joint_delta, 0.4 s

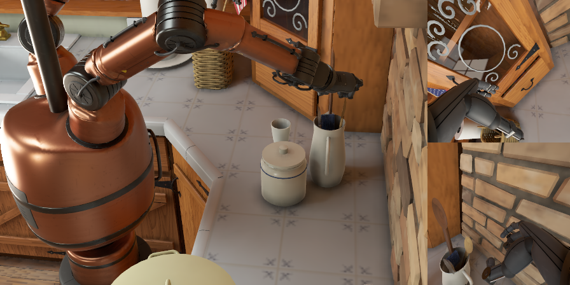R joints 64 32 36 96 28 9 -32, 541 -444 1245, 34 45 -82, 84 -54 5, 31, tips 13 9 91, 13 69 92, 6 37 62, -9 34 56. L joints -25 34 -17 94 -39 24 38, 588 100 1297, 0 0 -100, -100 0 0, 81, tips 13 10 103, 18 -89 104, 3 -89 105, -11 -90 102. Torso joints 368. Camera -378 -1323 1986, 43 70 -57, 82 -56 -7

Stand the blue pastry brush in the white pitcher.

R535479508488501545494499t499500500i500500499m500500500r500500500
